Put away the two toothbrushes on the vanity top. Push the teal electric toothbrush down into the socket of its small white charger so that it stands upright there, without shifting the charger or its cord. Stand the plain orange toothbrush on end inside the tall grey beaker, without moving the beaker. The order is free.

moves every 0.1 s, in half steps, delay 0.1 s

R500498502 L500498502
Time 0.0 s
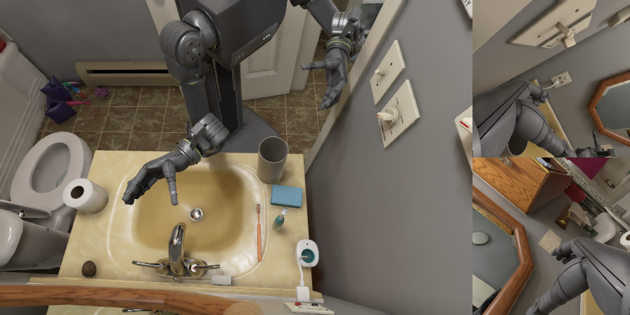C565 R450625285491493401400500509081t513490603i518589604m503590605r489590602l476588586e461693361 L540621349417490446452463580081t513510603i518411604m503411605r489410602l476412586e591671437

R500496502 L500496502
R500488502e500488500 L500488502e500490500
R500476502e500476500 L499476504e500478500
R499462504e500462502 L499462504e500462502
R497448504e502450498 L497448504e500450500
R497436504e504442493 L500436502e503440496
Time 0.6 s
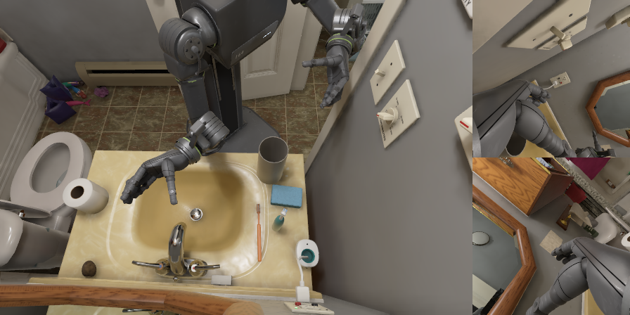C565 R450620285491493401400500509081t513490603i518589604m503590605r489590602l476588586e461688360 L540616349417490445452463580081t513510603i518411604m503411605r489410602l476412586e591666436

R500430502e504438489 L500432502e504436493
R500434502e504440493 L500434502e503438495
R500438502e503442496 L500438502e500442498
R500440502e500442498 L497440504e500442500
R499440504e500442498 L497440504e500442500
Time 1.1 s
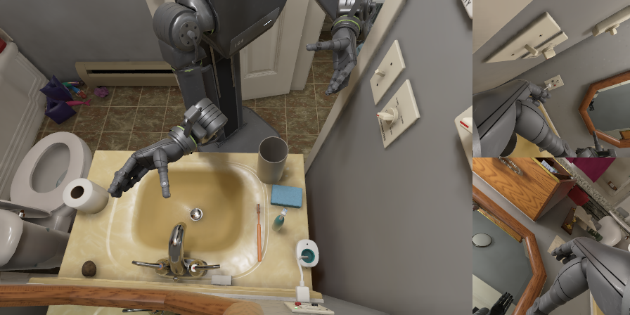C565 R450607284491493401400500509081t513490603i518589604m503590605r489590602l476588586e462677359 L540603349417490445452463580081t513510603i518411604m503411605r489410602l476412586e592654435

R499442504e500444500 L497442504e500444502
R499442504e500444500 L500442502e500444500
R500444502e500444502 L500444502e500446502
R500442502e500442500 L500444502e500444502
R500442502e500442500 L499442504e500444502
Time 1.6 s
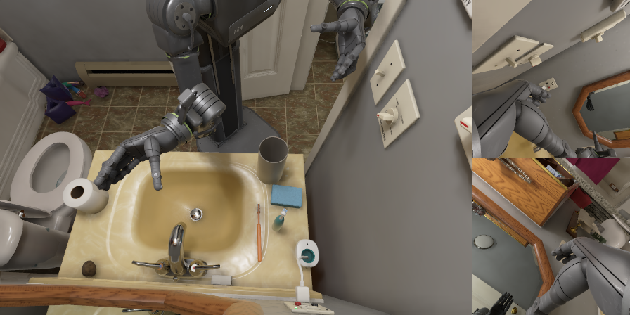C565 R450597285491493401400500509081t513490603i518589604m503590605r489590602l476588586e462665359 L540593349417490446452463580081t513510603i518411604m503411605r489410602l476412586e592643435

R498442502e500442500 L499442504e500442502
R497442504e500442502 L499442504e500442502
R499442504e502442502 L500442502e500442502
R499440504e502442500 L500440502e500440500
R500440502e502442498 L500440502e500442500
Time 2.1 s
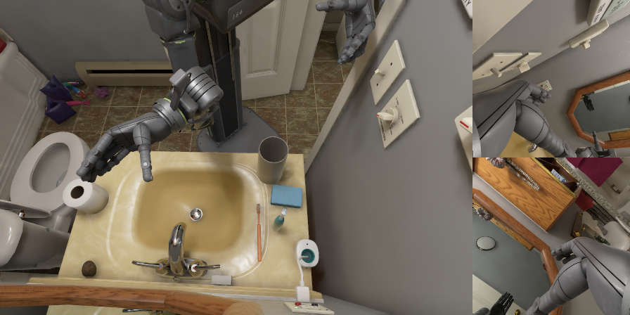C565 R450586285491493401400500509081t513490603i518589604m503590605r489590602l476588586e462654359 L540582349417490446452463580081t513510603i518411604m503411605r489410602l476412586e592632436

R500440502e500442498 L500440502e500442500
R500444502e500444502 L497444504e500444502
R499452504e496446509 L497452504e496450507
R499464504e496458511 L497466504e496460509
L499480504
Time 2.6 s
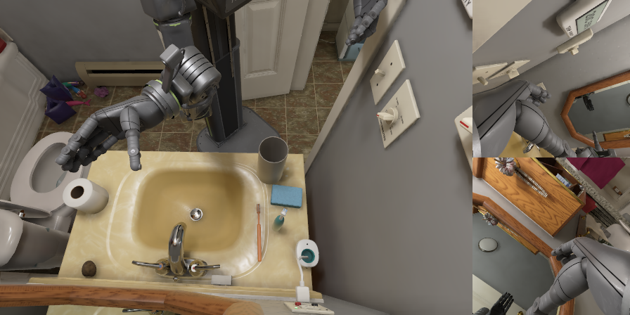C565 R450575284491493401400500509081t513490603i518589604m503590605r489590602l476588586e461643360 L540571349417490446452463580081t513510603i518411604m503411605r489410602l476412586e591621436

hold
hold
hold
L500496502
hold
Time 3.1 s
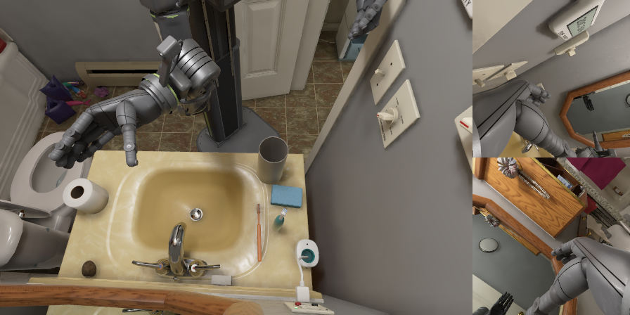C565 R450574284491493401400500509081t513490603i518589604m503590605r489590602l476588586e461642361 L540570349417490445452463580081t513510603i518411604m503411605r489410602l476412586e591620437

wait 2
Rr500499500
Ri501500500r500485501l500495502
Ri502500500m501500500r501459492l502472506
Rm502500500r502448467l506450491
Rr502463457l506453467
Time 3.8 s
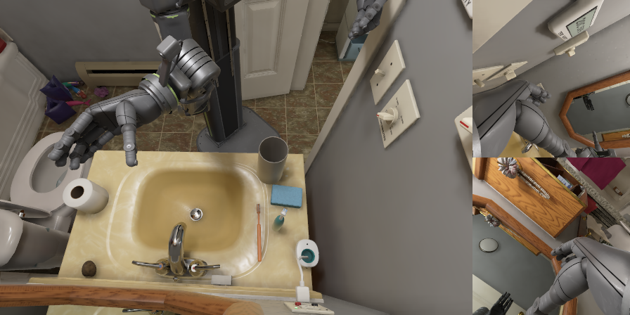C565 R450573285491493401400500509081t513490603i519589604m504590605r490559599l478569591e461642361 L540569349417490446452463580081t513510603i518411604m503411605r489410602l476412586e591620437

Rl502475462
Rr501498486l501495476
Rr500499494l501501490
R500500502t500502501i500495501m500498500r500500495
R514518501505494503500t500507501i500490501m500492500e522506523
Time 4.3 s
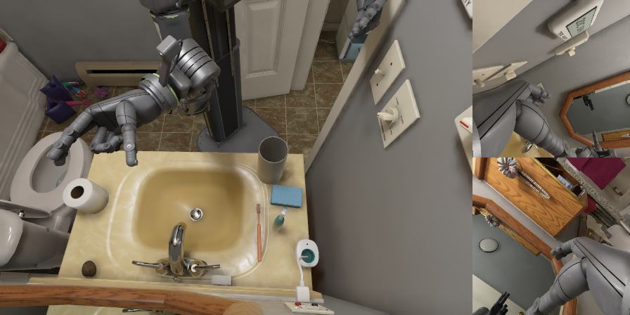C565 R450573285491493401400500509081t513489603i520589604m505590605r492533558l482533552e461642361 L540569349417490446452463580081t513510603i518411604m503411605r489410602l476412586e591620437

R533540500513488507500t500511501i500486501m500488500l500500499e530512545
R555568499520478510500t500512501i500488500m500488500e522518564
R573590500528472512500t500512500i500489500m500488500e504520572
R584606498532468514500t500512500i500489500m500488500
R590612497534466515500t500511500i500489500m500488500
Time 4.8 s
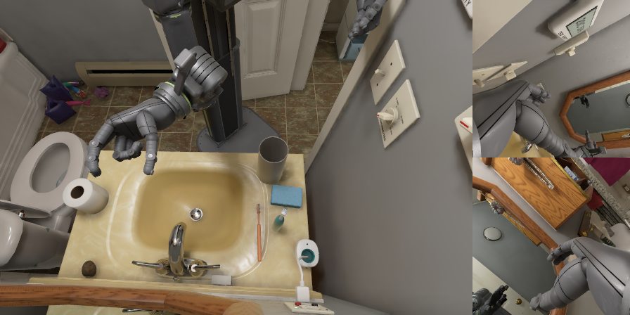C565 R461587284505506400400493495050t513507605i520568606m505571605r492534555l482533550e464645372 L540569349417490446452463580081t513510603i518411604m503411605r489410602l476412586e591620437

R590616497536466515500t500511500i500495500m500490500
R590618499538464516500t500503500i500496500m500495500
R589618501538464516500t500503500m500497500
R589620505540466516500i500497500
R586620511540466516500t501512498i500494499m500494499r500500499l500500499
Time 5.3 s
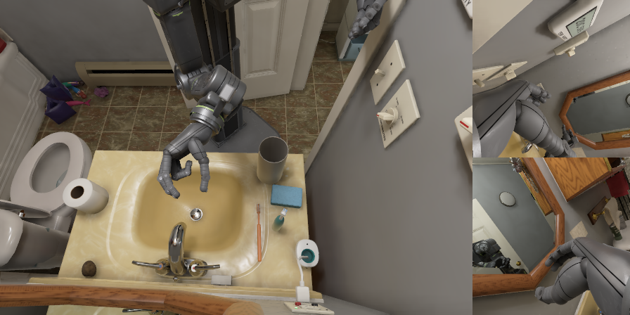C565 R478608283523529407405488472033t513515605i520561606m505561605r492534555l482533550e461647382 L540569349417490446452463580081t513510603i518411604m503411605r489410602l476412586e591620437

R583620514540466514500t500502500i500499500m500499500r500500501l500500499
R580620518540466514500i500502500m500501500r500500501l500501500
R577620521542468514500l500500501
R575620525542468516500
R574620527542470516500
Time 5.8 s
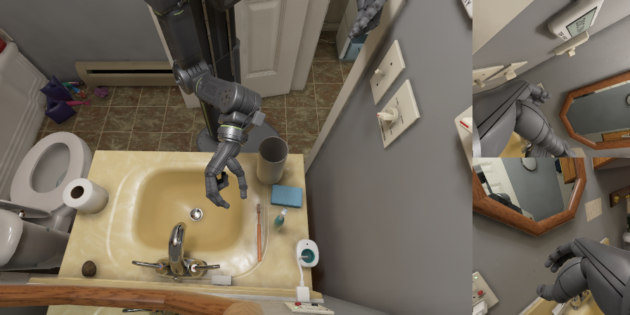C565 R496636287538558428416490447030t513518605i520560605m505561605r492534556l482533550e460647386 L540569349417490445452463580081t513510603i518411604m503411605r489410602l476412586e591620437

R574620529542470516500
R572618529542470516500
R562604525536474513500
R549584522531478510500
R530554514519486506500
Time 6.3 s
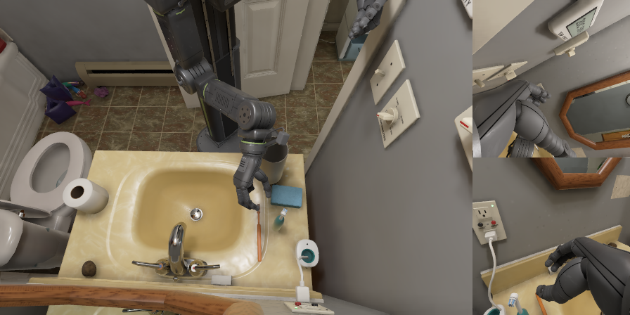C565 R509657292542576451427497432030t513518605i520561605m505561605r492534556l482533550e461647385 L540569349417490445452463580081t513510603i518411604m503411605r489410602l476412586e591620437

R515528509
hold
R502502502502498500500
hold
R500498502
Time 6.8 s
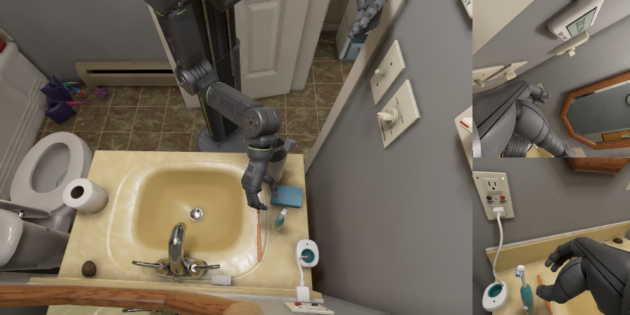C565 R512662293543580458430500428030t513518605i520561605m505561605r492534556l482533550e462647385 L540569349417490446452463580081t513510603i518411604m503411605r489410602l476412586e591620437

hold
R503506496
R510514490500498500500
R518526481502496502500
R525534476
R525536474502496502500
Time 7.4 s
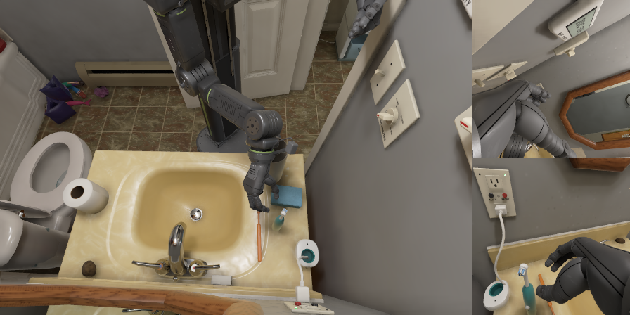C565 R514666291543581460432500427030t513518605i520561605m505561605r492534556l482533550e463647382 L540569349417490445452463580081t513510603i518411604m503411605r489410602l476412586e591620437

R525534474502496502500
R523532478
R520528482
R517522487
R512516490
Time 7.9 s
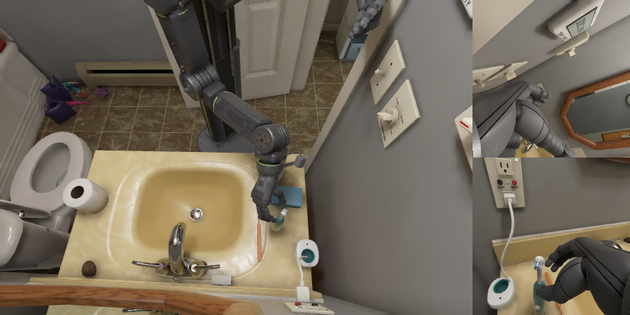C565 R519672286543581461433500426030t513518605i520561605m505561605r492534556l482533550e466646378 L540569349417490445452463580081t513510603i518411604m503411605r489410602l476412586e591620437

R507510493
hold
hold
hold
hold
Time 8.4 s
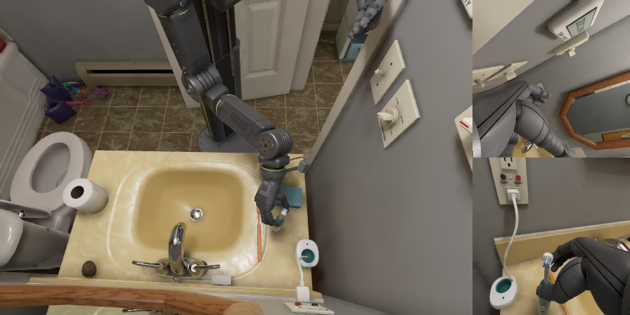C565 R520674285543581461433500426030t513518605i520561605m505561605r492534556l482533550e467646377 L540569349417490446452463580081t513510603i518411604m503411605r489410602l476412586e591620437

hold
hold
R497496504
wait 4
Rt500507500i500495500m500495500
hold
Rt500506500i500495500m500495500
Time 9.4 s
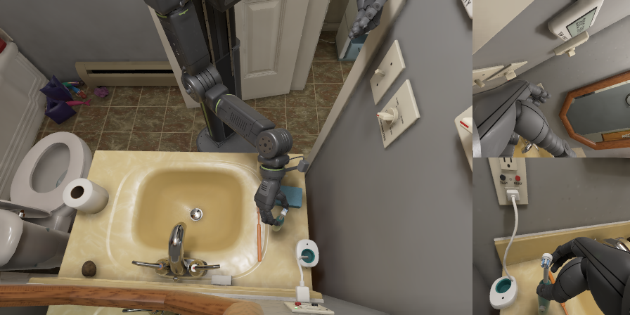C565 R520673285543581461433500426022t513523605i520557605m505557605r492534556l482533550e467646377 L540569349417490446452463580081t513510603i518411604m503411605r489410602l476412586e591620437

Rt500505500i500494500m500495500
Rt500505500i500495500m500495500
Rt500505500i500494500m500495500
Rt500506500i500494500m500495500
Rt500505500i500494500m500495500
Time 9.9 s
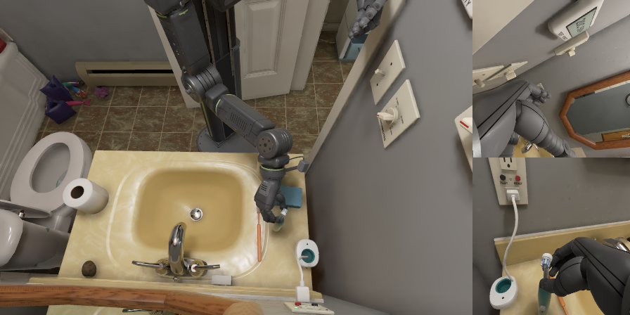C565 R520673285543581461433500426006t513531605i520548606m505549605r492534556l482533550e467646377 L540569349417490446452463580081t513510603i518411604m503411605r489410602l476412586e591620437

Rt500506500i500494500m500495500
Rt500501499i500499499m500495500
Rt500504499i499496499m500498500
Rt500507498i499495498m500499499r500500498l500500499
R500494502l500500498
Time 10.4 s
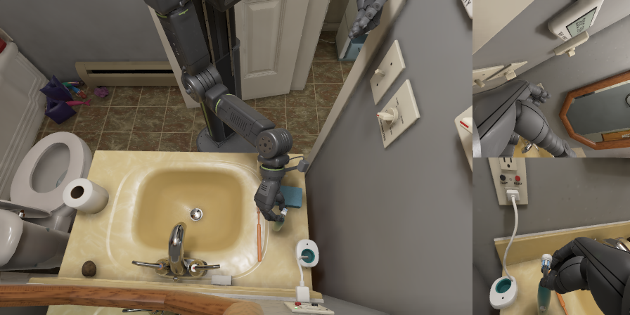C565 R520673285543581461433500426002t512532605i520547606m505546606r492534555l482533550e467646377 L540569349417490446452463580081t513510603i518411604m503411605r489410602l476412586e591620437

R500482502r500500497
R505466497t501506498m500498499l501500498
R516448489500502500500
R535440476
R556442462500504500500
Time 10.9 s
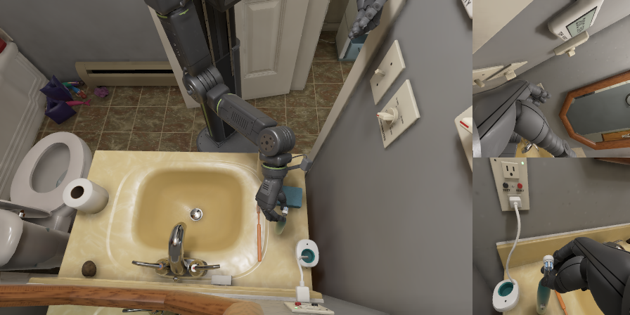C565 R522667284543582461432500426002t512532605i521546606m505547606r492534553l483533548e470645375 L540569349417490445452463580081t513510603i518411604m503411605r489410602l476412586e591620437

R569454448500506500500
R571468439500506500500
R564480433500506500500t503506498m500497498r500501499l500501499
R554490433500506500500
R545498440
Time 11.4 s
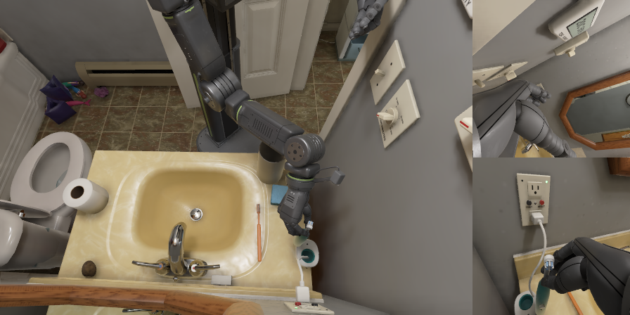C565 R535661272541582459430500429002t512532605i521546606m506547605r492534552l482534547e484638363 L540569349417490445452463580081t513510603i518411604m503411605r489410602l476412586e591620437

R534502450
R523502464498502498500
R512500480
hold
hold
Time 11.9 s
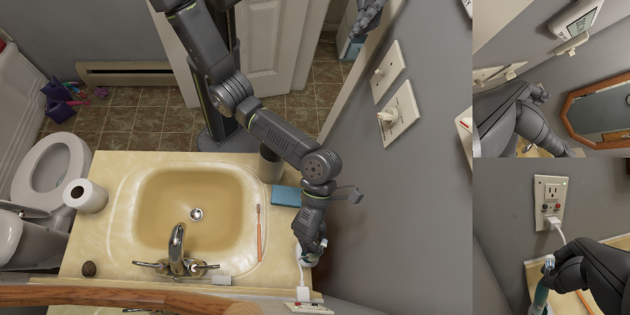C565 R540662264541581458428500430002t513532605i521546606m506546605r492534552l482534547e489633356 L540569349417490445452463580081t513510603i518411604m503411605r489410602l476412586e591620437

hold
R498498502
hold
R498500502
R494504501
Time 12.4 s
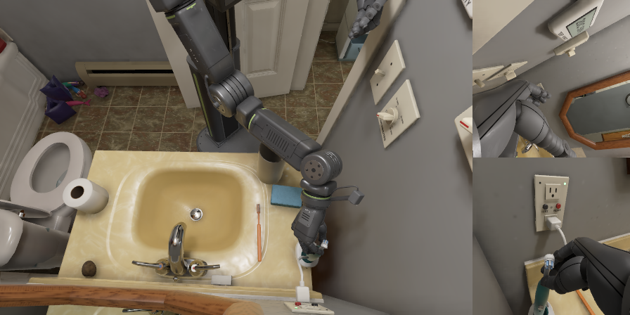C565 R540662264541581458428500430002t513532605i521546606m506546605r492534552l482534547e489633356 L540569349417490445452463580081t513510603i518411604m503411605r489410602l476412586e591620437

R491508502
R489514502
R494518501
R503518496
R509514494
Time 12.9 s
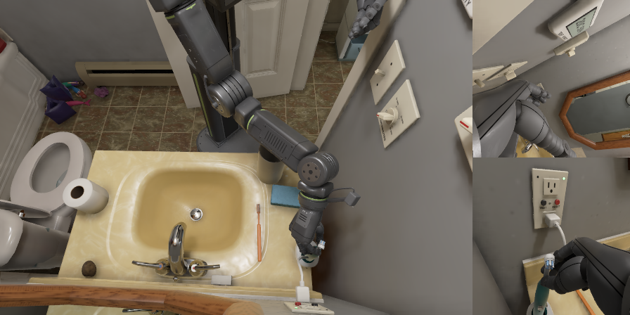C565 R540665264541581458428500430002t513532605i521546606m506546605r492534552l482534547e488634356 L540569349417490446452463580081t513510603i518411604m503411605r489410602l476412586e591620437

R512508492
R509506496
hold
hold
R500502500
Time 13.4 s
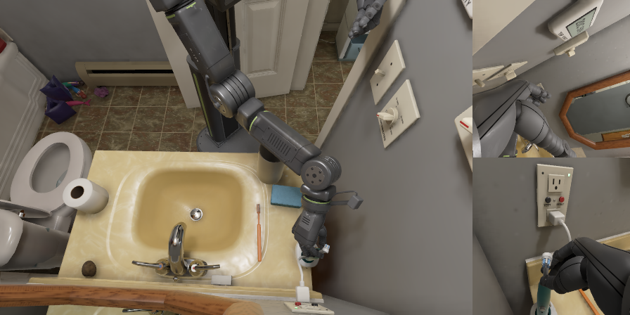C565 R541666263541581458428500430002t514532605i521546606m506546605r492534552l482534547e490632355 L540569349417490446452463580081t513510603i518411604m503411605r489410602l476412586e591620437

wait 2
R498504502
R498508502t501512496i498493497m499496498
R498518502t502521492i497488495m499492496r500500499
R498526502t503528487i496485494m499488494r500500498l500500498
R500532502
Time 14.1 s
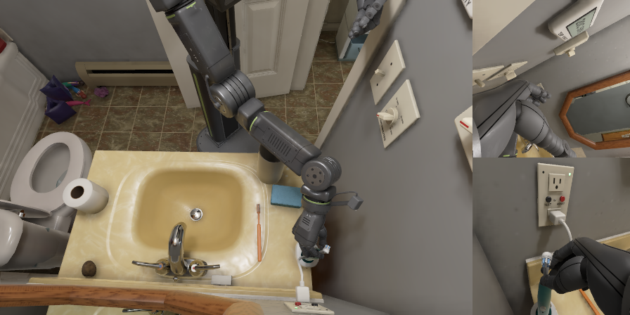C565 R541667262541581458428500430000t514533605i521546606m505546605r492534551l482534547e490632355 L540569349417490446452463580081t513510603i518411604m503411605r489410602l476412586e591620437

R500536502i495484493m499487493r500500498
R500536502t502525487i495482492r500500498l500501498
R498534502
R498526502
Rt502522489i499478490m501499500r499501499l500501499
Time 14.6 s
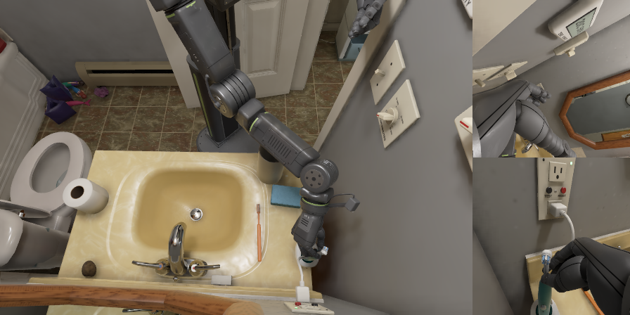C565 R542672263541581458428500430000t514538603i516550607m504536600r492534548l482535544e490632354 L540569349417490445452463580081t513510603i518411604m503411605r489410602l476412586e591620437

Rt500519490i500476489m501506505
Rt498519490m501508506
Ri496479490r500501499
Rt496519490i496481492
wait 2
R500508500t495518490i496478489
R502512500
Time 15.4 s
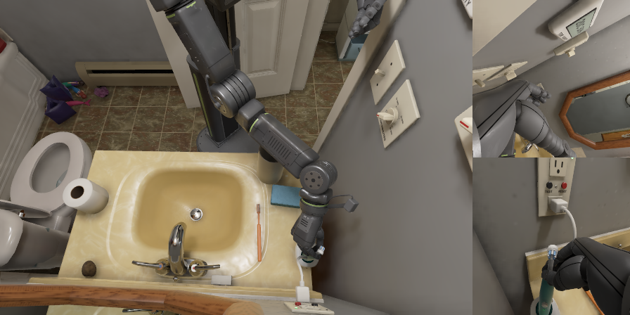C565 R542673263541581458428500430000t517540602i520548606m504535600r491536547l482536543e490632354 L540569350417490446452463580081t513510603i518411604m503411605r489410602l476412586e591620437

R502514500t494518490i496479490m501508504
R502514502i495481491m501508505
hold
hold
Rt493518490m501509505
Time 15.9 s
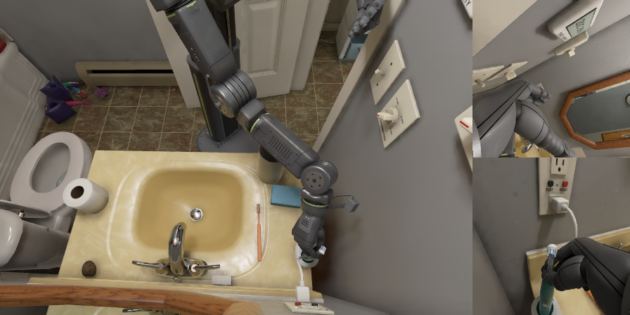C565 R542674263541581458428500430000t517540602i521547606m504536600r491536547l482536543e491631354 L540569350417490446452463580081t513510603i518411604m503411605r489410602l476412586e591620437

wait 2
R498504500t496509496i498489496m500505503
R498500500t501500500i500499500m500501500
R498496500t500499500i500501500
R498492500t499498500i499501500m500502501
Rt499498500i499502500m500504501
R497490504t499498500i499502500m500505501
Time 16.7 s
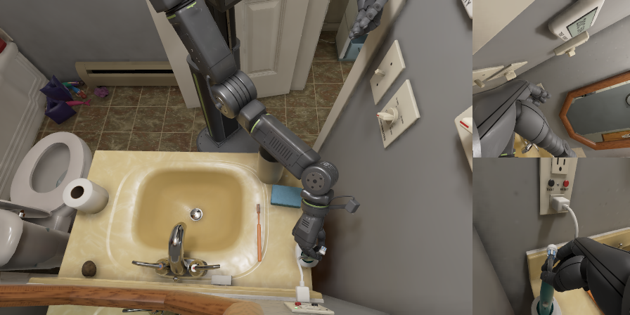C565 R542673262541581458428500430000t517537603i521550606m504537600r491536547l482536543e491631354 L540569349417490445452463580081t513510603i518411604m503411605r489410602l476412586e591620437

R492488509t498489501i500507499m501515503r500500502l500498502
R487484514t497489501i499506498m501519504r500499503l500499502
R477476522t497490501i499504499m501520505r500497504l501498505
R469466533i499499499m501517505r500499505l501499503
R454452546i499495499m501516504
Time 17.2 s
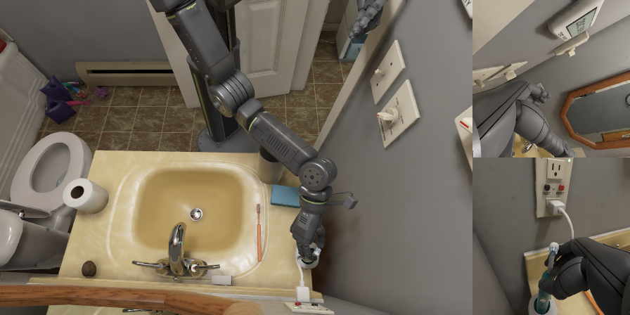C565 R540670265541581458428500430021t514525604i520559605m505558605r492534552l482533547e488634358 L540569349417490446452463580081t513510603i518411604m503411605r489410602l476412586e591620437

R446446557i500496499m501503501r500501503l500500501
R446450555t499499500i500498500m500494499r500500502l500500501
R454458546m499492499l500500501e465524534
R469474531m499494499l500500501
Rm500497500r500500501l500500501
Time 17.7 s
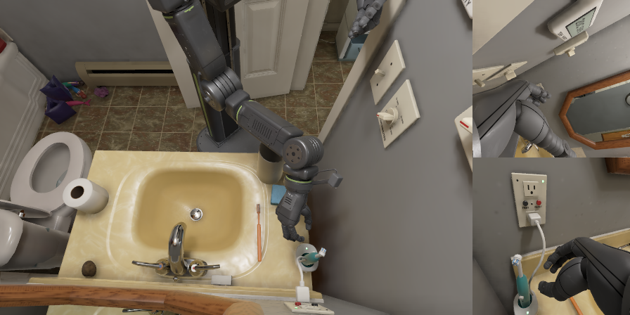C565 R531661274541581458428500430020t513524604i520555605m505556605r492534555l482533548e481640366 L540569349417490446452463580081t513510603i518411604m503411605r489410602l476412586e591620437

Rl500500501
R497498504
Rl501500501
hold
R500500500
R505506493
R514514480
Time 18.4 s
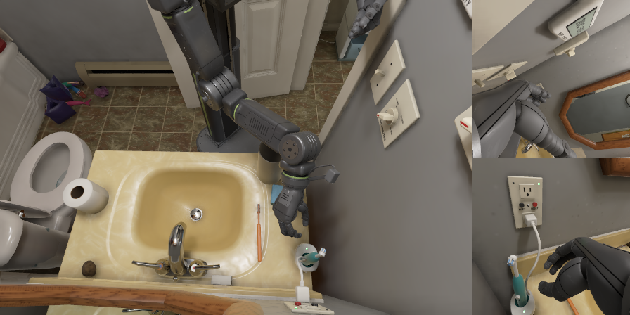C565 R531661274541581458428500430019t513524604i520555605m506555605r492534556l482533550e480641366 L540569349417490446452463580081t513510603i518411604m503411605r489410602l476412586e591620437

R523524468
R531530457
R534532454
R534532454
R529528459500500500500
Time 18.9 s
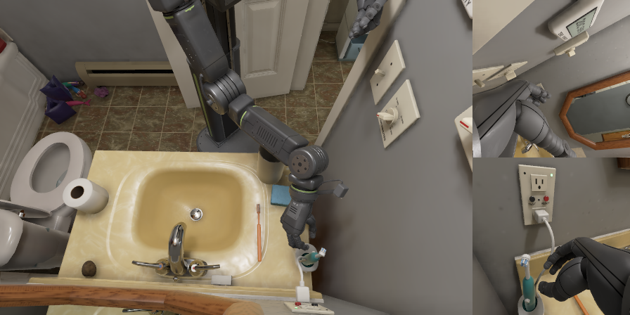C565 R536667267540581458428500430019t513524604i520555605m506555605r492534556l482533550e485636359 L540569349417490445452463580081t513510603i518411604m503411605r489410602l476412586e591620437

R523524466
R518518473
R514514482
R508508489
hold
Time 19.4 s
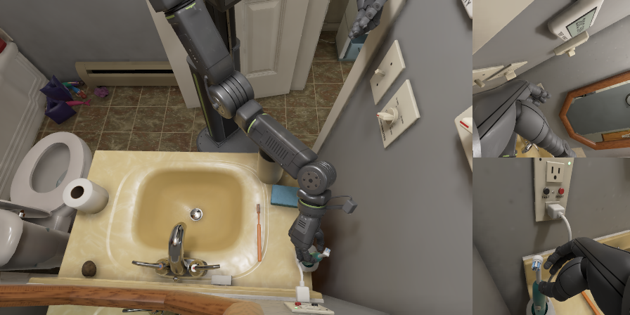C565 R540671261540581458428500430019t513524604i520555605m506555605r492534556l482533550e489632354 L540569349417490445452463580081t513510603i518411604m503411605r489410602l476412586e591620437

hold
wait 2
R504498503
R507498504
Rm499500500
hold
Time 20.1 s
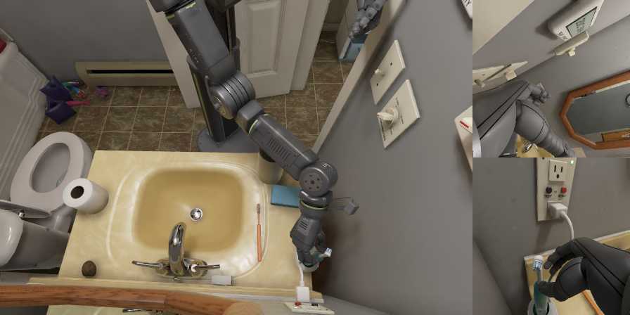C565 R541671261540581458428500430019t513524604i520555605m505555605r492534556l482533550e490631353 L540569349417490445452463580081t513510603i518411604m503411605r489410602l476412586e591620437

hold
hold
Rt500504500i500496500m501495500
hold
Rt500504500i500496500m500495500
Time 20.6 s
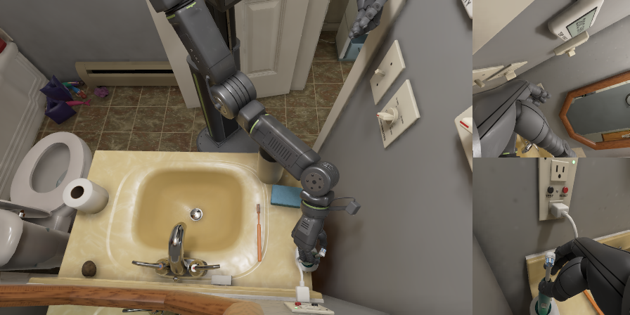C565 R541671261540581458428500430015t513525604i520553605m505553605r492534556l482533550e490631353 L540569349417490446452463580081t513510603i518411604m503411605r489410602l476412586e591620437

Rt500504500i500496500m500495500
Rt500504500i500496500m500495500
Rt500504500i500495500m500494500
Rt500504500i500495500m500494500
Rt500501500i500497500m500499499
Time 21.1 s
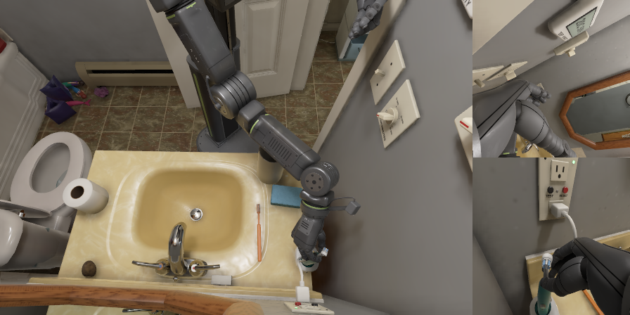C565 R541671261540581458428500430004t513531605i520547606m505545606r492534556l482533550e490631353 L540569349417490446452463580081t513510603i518411604m503411605r489410602l476412586e591620437

Rt500505498i499498499m500497498r500500499l500500499
Rr500500497l500500498
Rt501507498i499497499m500496499
Rl500500498
Rt501505499r500500498l500500498
Rm499496498
Rl500501499
Rr500501499
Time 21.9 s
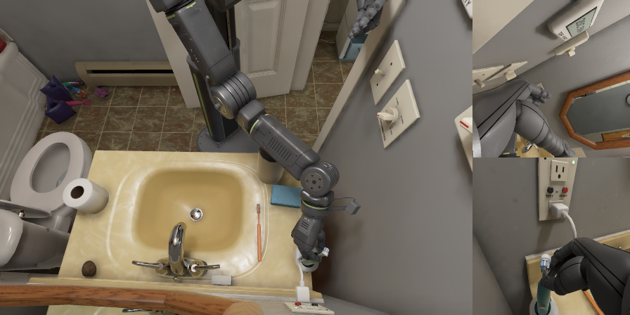C565 R541671261540581458428500430003t513531605i520547606m505545606r492535551l482534546e490631353 L540569349417490446452463580081t513510603i518411604m503411605r489410602l476412586e591620437

hold
R499498504
R497496505
R496492509
R495490513
R495490515
R493492517
R493494515
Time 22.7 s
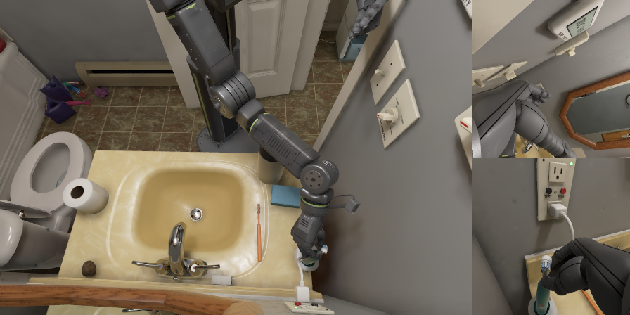C565 R541670263540581458428500430003t512531605i520547606m505544606r492535551l482534546e490633355 L540569349417490446452463580081t513510603i518411604m503411605r489410602l476412586e591620437

R493494513t501507498m500498499
R496494509i499496499
Rr500500499
hold
hold
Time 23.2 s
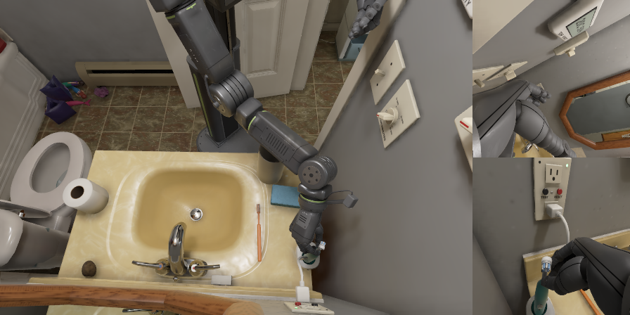C565 R540670264540581458428500430000t512532604i520547606m505543605r492535551l482534546e489634357 L540569349417490446452463580081t513510603i518411604m503411605r489410602l476412586e591620437

hold
hold
R497496505t502506498i499494497l500500499
R496494507
R496494509
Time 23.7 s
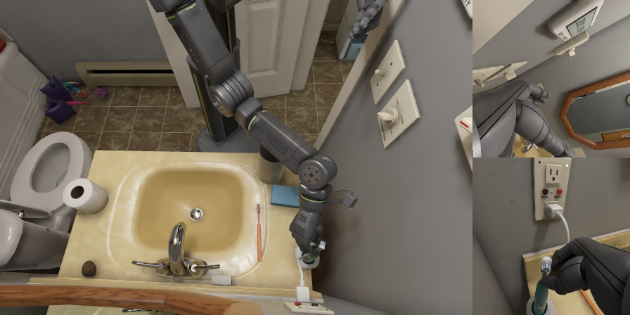C565 R540670265540582458428500430000t512532604i520547606m505543605r492535550l482534545e489634357 L540569349417490446452463580081t513510603i518411604m503411605r489410602l476412586e591620437

R498494510
R498498508
R499500504
R500502500
R501502496
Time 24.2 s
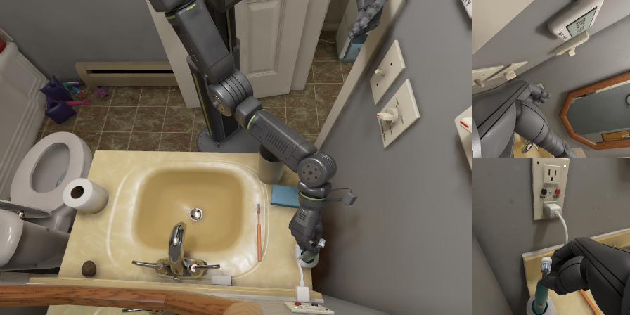C565 R540670266540582459428500430000t512532604i520547605m505543605r492535550l482534545e489634358 L540569349417490446452463580081t513510603i518411604m503411605r489410602l476412586e591620437

R499500494
R499500494
R499500496t503505499m500500501
hold
hold
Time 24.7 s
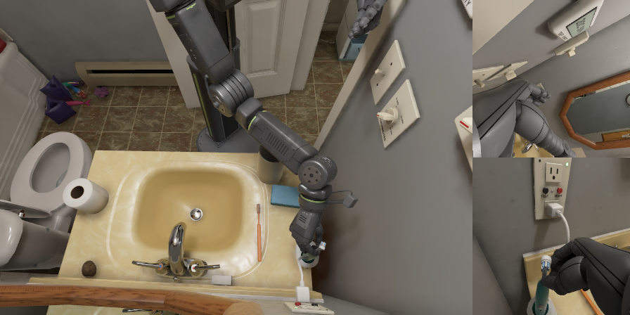C565 R540670264540581458428500430000t513533604i520548605m505542605r492535550l482534545e489633356 L540569349417490445452463580081t513510603i518411604m503411605r489410602l476412586e591620437

hold
R500500502t502504499i499496499
Rt500501500i500499500
Rt500499500i500501500
Rt500498500m500502500
Rt500498500i500502500m500503500
Rt500497500i500502500m500504500
Rt500494500i500505499m500509500r500500501l500500501
Rt500495500m500511500r500500502
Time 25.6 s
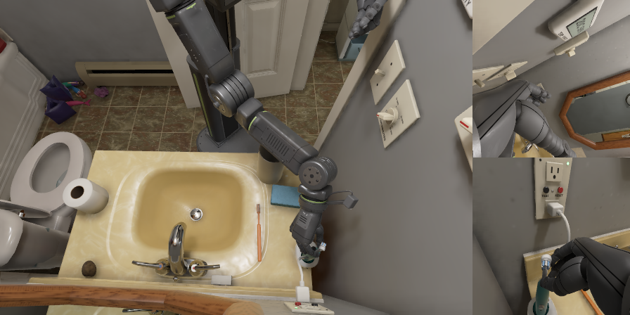C565 R541670264540581458428500430011t513527605i521552605m505549605r492535550l482534546e489633356 L540569349417490445452463580081t513510603i518411604m503411605r489410602l476412586e591620437

R498498502i499502500m500507500r500500503l500500502
hold
hold
R493496507r500500502l500500501
R487494514l500500501
R477488524r500499502l501499503
